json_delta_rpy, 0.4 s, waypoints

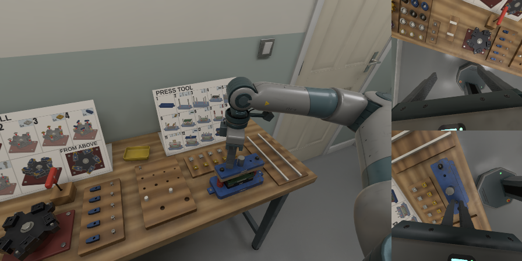R 481 -311 954, 0 0 -100, -83 55 0, 14. L 391 402 1125, 0 0 -100, 41 -91 0, 128. Base. Camera 134 -34 1420, 73 -31 -61, -39 -92 0

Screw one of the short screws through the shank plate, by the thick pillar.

{"right": {"position": {"x": 0.6, "y": 0.4, "z": -0.2}, "rotation": {"roll": 0.4, "pitch": 0.3, "yaw": 55.9}}, "left": {"position": {"x": -0.3, "y": -0.4, "z": 0.2}, "rotation": {"roll": -0.3, "pitch": 0.1, "yaw": 0.0}}, "base": {"forward": -0.1, "left": 0.1, "turn_left": 0.0}}
